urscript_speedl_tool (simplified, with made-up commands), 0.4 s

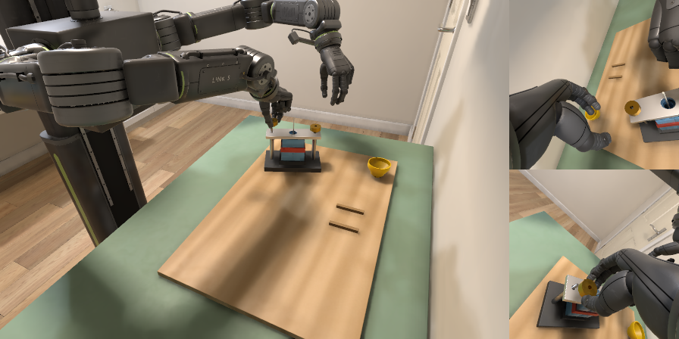R 33 333 697, 6 99 10, 49 -11 87, 18, tips 12 25 104, 20 57 105, 5 54 104, -9 36 47, -18 35 43. L 178 292 737, -1 100 0, -34 0 94, 36, tips 13 -15 104, 20 -63 105, 6 -64 105, -9 -34 56, -18 -33 50. Base. Camera 1261, -2 57 82, 100 4 0

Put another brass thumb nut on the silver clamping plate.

right: speedl(in_tool([0.007, 0.007, 0.018, 0.00, 0.00, -0.05]), a=5)
right: rq_move(246)
right: set_thumb([0.000, -0.002, 0.002])
right: set_index([0.000, 0.000, 0.000])
right: set_middle([0.000, 0.000, 0.000])
right: set_ring([0.000, 0.000, 0.000])
right: set_little([0.000, 0.000, 0.000])
left: speedl(in_tool([0.001, -0.001, 0.000, 0.00, 0.00, 0.00]), a=5)
left: rq_move(141)
left: set_thumb([0.000, 0.000, 0.000])
left: set_index([0.000, 0.000, 0.000])
left: set_middle([0.000, 0.000, 0.000])
left: set_ring([0.000, 0.000, 0.000])
left: set_little([0.000, 0.000, 0.000])
set_base([0.000, 0.000, 0.000])
